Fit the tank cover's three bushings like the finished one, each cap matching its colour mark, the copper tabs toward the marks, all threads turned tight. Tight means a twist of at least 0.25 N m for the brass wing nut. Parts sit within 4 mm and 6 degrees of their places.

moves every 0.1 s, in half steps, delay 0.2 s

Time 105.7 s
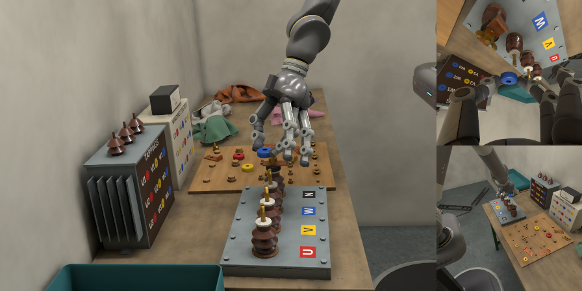C520 R519594492457584467562501421031t500471675i530594676m500525677r470595676e605463550

R501510499
hold
hold
hold
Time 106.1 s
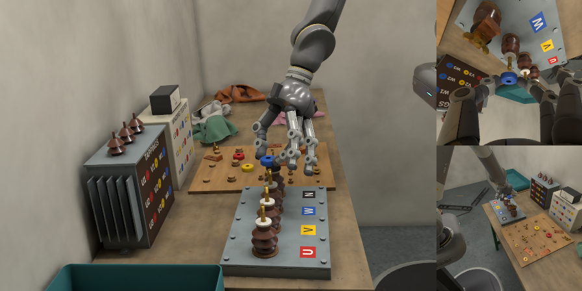C520 R520598491456584467562502422031t500471675i530594676m500525677r470595676e603464548

R500502500
R500504500
R501508499
R503514500
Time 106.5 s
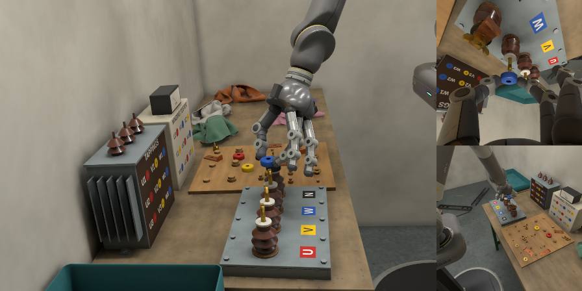C520 R520598491456584467562502422031t500471675i530594676m500525677r470595676e603464548

R501520501
R499524501
R500532500
R501538499
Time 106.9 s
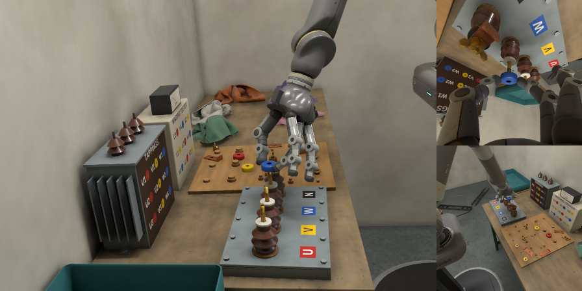C520 R520602491457584467562502422031t500471675i530594676m500525677r470595676e600466547

R501534501
R500524500
R500514500
R500508500
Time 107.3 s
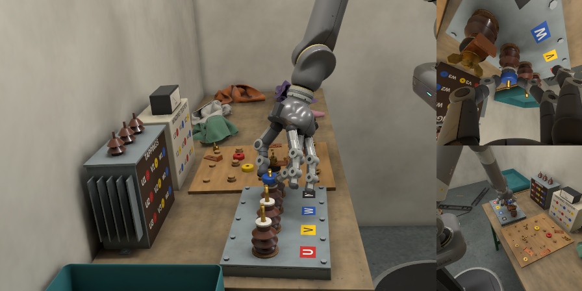C520 R520610491457584467562502422031t500471675i530594676m500525677r470595676e595469545

hold
hold
Rt500507498m500490497
R500498500t500503499m500497499
R500496500t500499500m500501500
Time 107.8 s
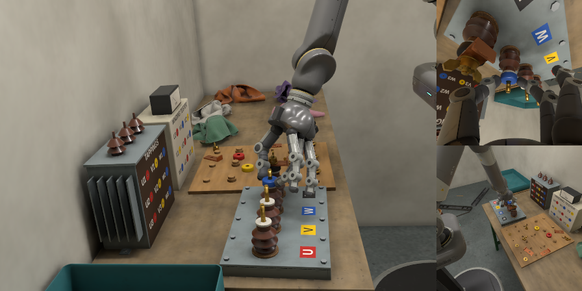C520 R520611491456584467562502422031t500471675i530594676m500525677r470595676e595470545

R500494500t500498500m500502500
R500486500t500496500m500503500
R500476500t500495500m500504500
R501458501i500514493m500505500r500514492
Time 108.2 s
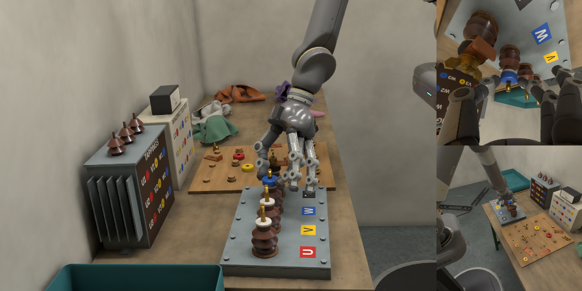C520 R520609491456584467562502422035t500469675i530594676m500528678r470595676e596469545

R500442503i500517491r500517491
R500424500i500521488r500517490
R499414499i500515490r500515490
R500412500i500512491m500501500r500513490e556468522
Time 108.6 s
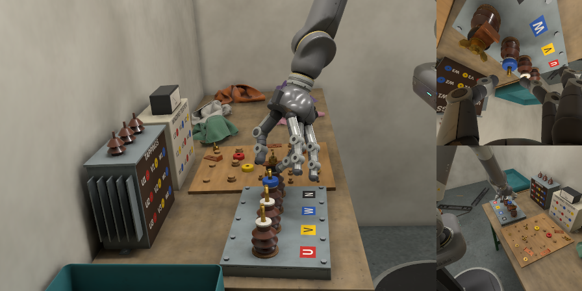C520 R520596491456584467562502421044t500465676i530610668m500533678r470610668e604463549

R500412500i500509493r500511492e556472516
R499410499e555476512
R499412499r500503497e552478509
R500424500e545482505
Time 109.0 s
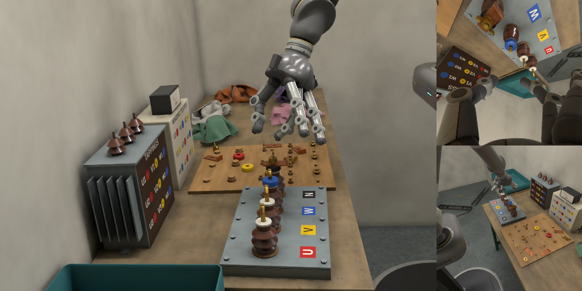C520 R520576491456584468562502421045t500465676i530624658m500533678r470624658e617456552

R499436501e537488499
R499454499e526492498
R499470499e516494499
R500486500e507498499
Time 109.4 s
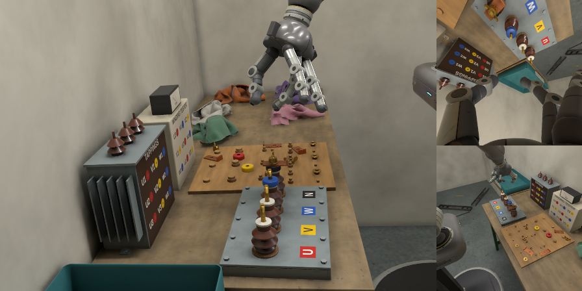C520 R520562491456584467562502422045t500465676i530625657m500533678r470624657e626453553

Re503500500
hold
hold
hold
R500502500499500499500
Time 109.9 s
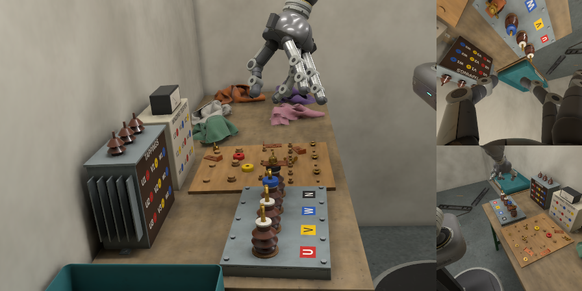C520 R520560491456584467562502422045t500465676i530625657m500533678r470624657e627453553

R501504501499504496500
R504504502496510493500
R507506502495514491500
R510508505495518488500
R511510503495520486500
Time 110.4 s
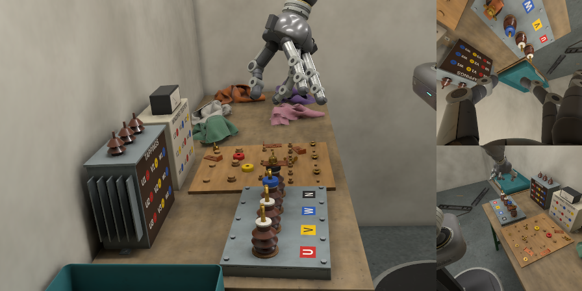C520 R521561491458585468558497418045t500465676i530624657m500533678r470624657e627453552

R511512503495524483500
R514514503494530481500e498500483
R517514506492534480500e499500482
R517512506494536479500e499500484
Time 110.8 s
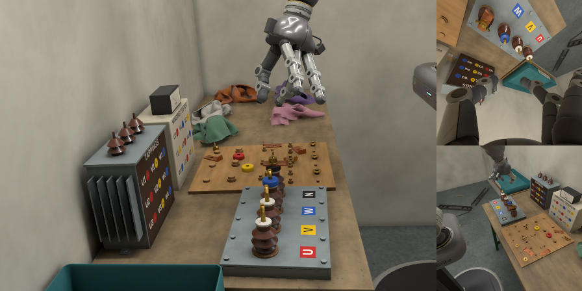C520 R524564492463588471542488410045t500465676i530624657m500533678r470624657e626453550

R517512509494538479500e498500486
R519512509492540477500e499500484
R521512508495544477500e499500484
R521510508495546477500e498502483
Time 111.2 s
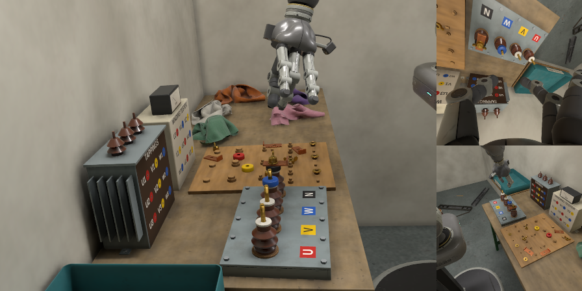C520 R528567494470592475511478403045t500465676i530624657m500533678r470624657e626453546

R522508509497548479500e501500483
R522504509498550477500e502500482
R522504509499552479500e502502482
R522504509499552482500e504502483
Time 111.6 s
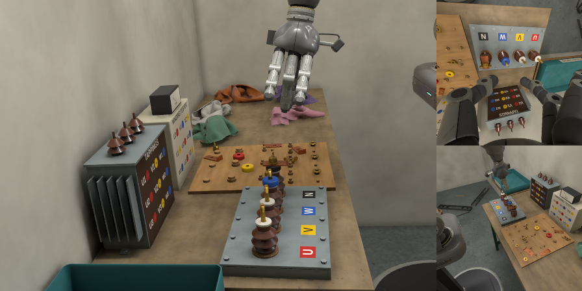C520 R533569496478596482472476407045t500465676i530624657m500533678r470624657e626453543

R521500511501550483500e504500483
R521498511501550483500e502500485
R521498508502550485500e502500485
R520496506503548486500e505500485
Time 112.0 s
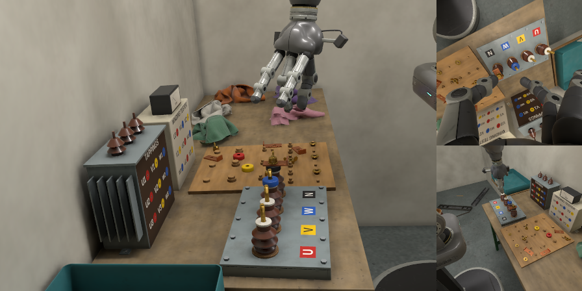C520 R538569499486598488435482426045t500465676i530624657m500533678r470624657e627453539

R518494508503544489500e506500486
R518494508503542489500e505500487
R517492506505540490500e503500489
R515494505505536493500e505500490
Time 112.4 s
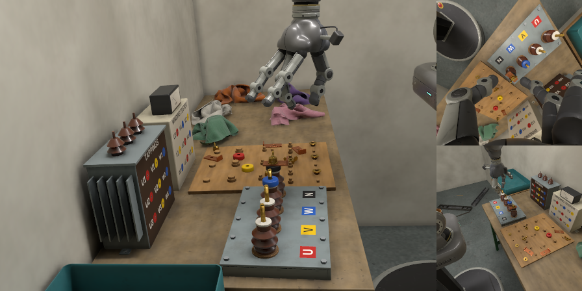C520 R542568501493600494411491455045t500465676i530624657m500533678r470624657e629453536

R513494505503532494500e505500490
R511492503503526494500e503500492
R508494503503522494500e502502493
R507496502502518496500e502502493
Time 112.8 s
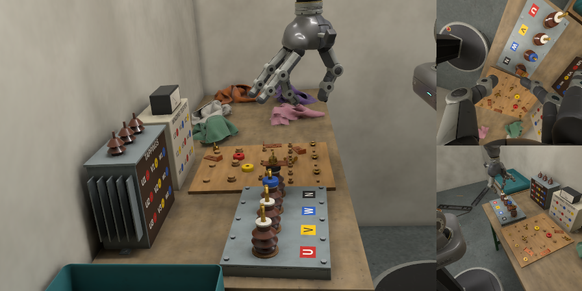C520 R546566502497600498402497481045t500465676i530624657m500533678r470624657e630453534

R506496503503514497500
R504498502501508499500
hold
hold
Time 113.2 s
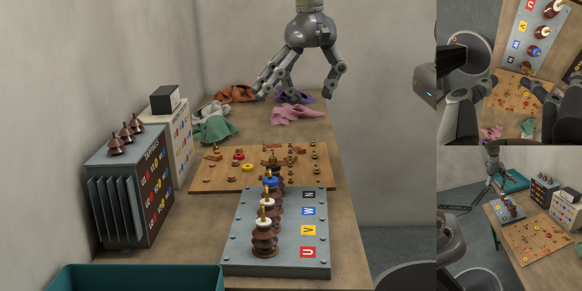C520 R547565502500600500400500494045t500465676i530624657m500533678r470624657e630453533

R500498500500500500500
hold
hold
R495502507
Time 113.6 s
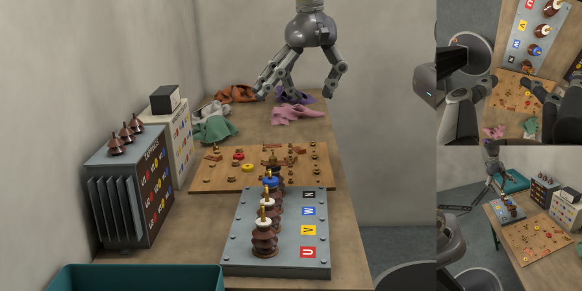C520 R547565502500600500400500494045t500465676i530624657m500533678r470624657e630453533

R491504517500502500500
R482510530500504500500
R474516543500504500500
R465526557500504500500
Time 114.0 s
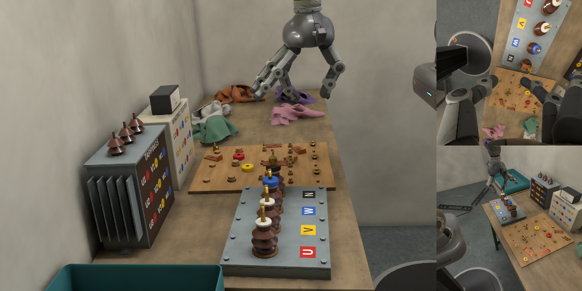C520 R545567506500600500400500496045t500465676i530624657m500533678r470624657e629453534

R458536566500504500500
R453546573500506500500
R455552575500506500500
R457558572501506501500
